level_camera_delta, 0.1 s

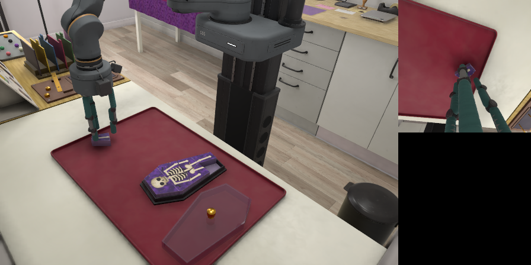R -260 533 718, 0 100 0, -98 0 -22, 49. Camera 585, 2 60 80, 100 -4 0

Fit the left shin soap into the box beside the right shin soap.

R500509500
